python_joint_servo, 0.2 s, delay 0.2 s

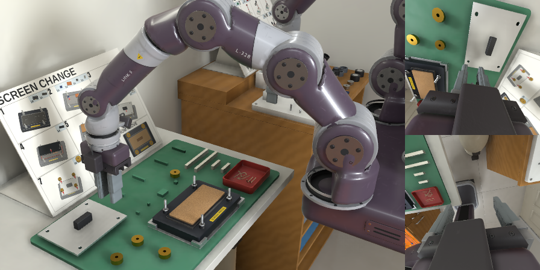R joints 0 -5 28 116 0 41 0, 345 -187 177, 0 0 -100, 0 -100 0, 94. L joints 18 39 16 81 0 45 72, 501 331 85, -1 -1 -100, 100 1 -1, 24. Torso joints 687. Base. Camera -127 947 682, 47 -75 -47, -84 -54 1
right.servo_j([-0.005, -0.086, 0.481, 2.028, 0.000, 0.718, 0.005])
right.gripper.move(0.094)
left.servo_j([0.315, 0.679, 0.274, 1.409, 0.007, 0.790, 1.259])
left.gripper.move(0.024)
torso.move(0.687)
base.move(0.000, 0.000, 0.000)

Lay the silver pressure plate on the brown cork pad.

right.servo_j([-0.005, -0.086, 0.481, 2.028, -0.001, 0.719, 0.006])
left.servo_j([0.349, 0.839, 0.202, 1.211, 0.002, 0.889, 1.229])
